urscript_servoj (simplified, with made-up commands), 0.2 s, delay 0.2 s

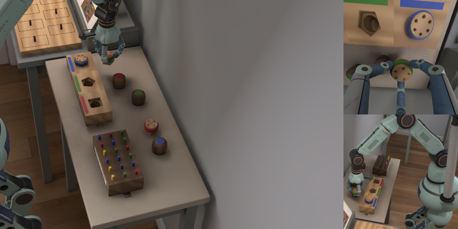R joints -25 34 96 -6 43 -34, 463 225 91, 0 0 -100, 45 90 0, 41, tips 0 -27 145, 26 15 146, -25 15 146. Torso joints 271. Base. Camera 84 -1274 1427, 28 63 -72, 94 -33 7
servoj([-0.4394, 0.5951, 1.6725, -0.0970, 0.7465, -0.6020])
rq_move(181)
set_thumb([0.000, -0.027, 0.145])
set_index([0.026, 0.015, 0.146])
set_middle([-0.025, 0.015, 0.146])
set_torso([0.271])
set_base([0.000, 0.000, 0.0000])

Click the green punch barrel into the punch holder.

servoj([-0.3869, 0.4357, 1.9953, -0.1003, 0.5896, -0.7901])
rq_move(207)
set_thumb([0.000, 0.004, 0.129])
set_index([-0.016, -0.007, 0.116])
set_middle([0.015, -0.008, 0.116])
set_base([0.000, 0.000, -0.0001])
